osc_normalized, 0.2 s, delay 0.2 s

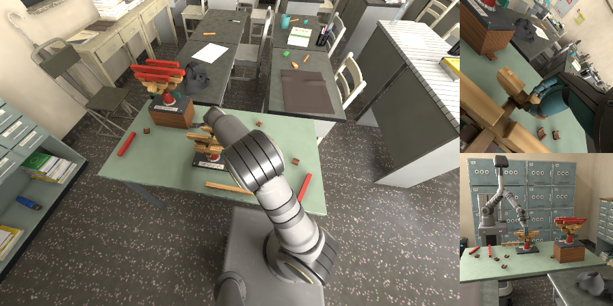R 510 316 173, 3 3 -100, 100 5 3, 15, tips 14 25 105, 18 53 106, 3 53 105. Base. Head 10 57. Camera 9 172 763, 54 9 -84, 17 -98 0

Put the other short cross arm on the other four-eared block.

[0.000, 0.000, 0.000, 0.000, 0.000, 0.000, -0.10, -0.012, -0.120, 0.009, 0.001, 0.062, 0.007, -0.001, 0.058, -0.001, 0.000, 0.000, 0.000, 0.000, 0.000]
